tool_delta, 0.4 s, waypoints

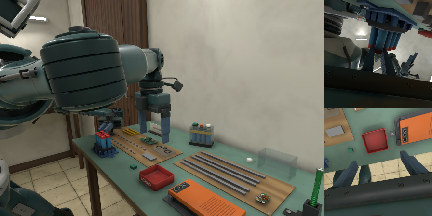R -31 189 536, 0 100 0, 62 0 -78, 99. L -274 270 827, -10 9 -99, 99 1 -10, 17. Base. Camera 347, -1 21 98, 100 3 0

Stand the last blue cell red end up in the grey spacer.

R500500500499501500500 L483501497500500500515 B500500500
